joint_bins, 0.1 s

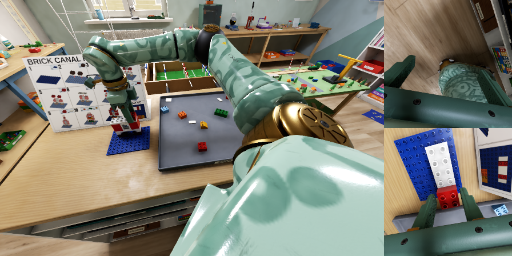R joints 120 45 -105 90 -112 104 -32, 576 -264 906, 0 0 -100, 68 -73 0, 42. L joints 30 44 -40 121 86 -123 92, 396 240 666, 0 0 -100, 0 -100 0, 110. Torso joints 197. Base. Head -58 46. Camera 174 -68 1230, 37 -59 -72, -85 -53 0

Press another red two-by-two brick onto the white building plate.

128 128 128 128 128 128 128 100 128 128 128 128 128 128 128 255 128 128 128 128 128 128
